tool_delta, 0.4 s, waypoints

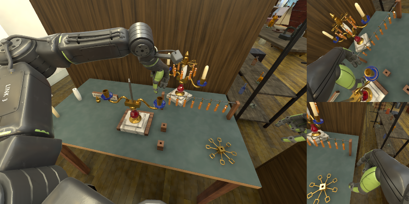R 478 370 248, -46 87 21, 41 0 91, 34, tips 15 13 124, 16 80 126, 6 43 74, -10 40 66, -21 39 59. L 26 289 411, -5 100 -5, -54 -7 -84, 37, tips 15 -21 124, 23 -73 125, 6 -72 125, -10 -40 66, -22 -39 59. Base. Head 24 42. Camera 571, 0 67 74, 100 0 0

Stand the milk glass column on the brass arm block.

R500500500500500500499t500500500i500500500m500500500r500500500l500500500 L500501486500500500499t500500500i500500500m500500500r500500500l500500500 B500500500
